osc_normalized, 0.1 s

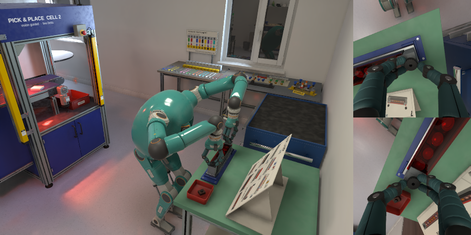R 436 -253 101, 1 1 -100, 82 57 1, 21, tips 0 -19 146, 12 19 147, -12 20 147. L 437 12 102, 1 0 -100, 35 94 0, 23, tips 0 20 146, 12 -21 147, -12 -19 147. Base. Camera 773 -1204 874, -45 77 -46, 86 51 1

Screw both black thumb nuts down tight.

[0.002, 0.002, 0.000, -0.003, -0.001, -0.306, 0.78, 0.000, 0.028, -0.014, 0.000, -0.040, -0.011, 0.000, -0.016, -0.005, 0.001, -0.001, -0.002, 0.004, 0.005, -0.306, 0.92, 0.000, -0.048, -0.027, 0.000, 0.054, -0.019, 0.000, 0.056, -0.018, 0.000, 0.000, 0.000]
